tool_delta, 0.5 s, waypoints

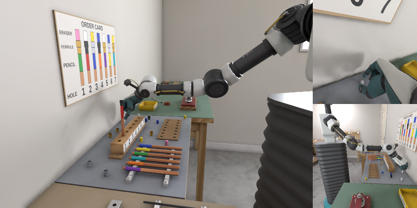R -170 331 1000, -31 93 -21, -57 0 82, 11, tips 15 28 124, 15 66 126, 7 44 74, -10 40 66, -21 39 60. Base. Camera 1254, 0 26 97, 100 1 0

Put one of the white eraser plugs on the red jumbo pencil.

R491505521500500500491t500505500i500492500m500500500r500500500l499501499 B500500500
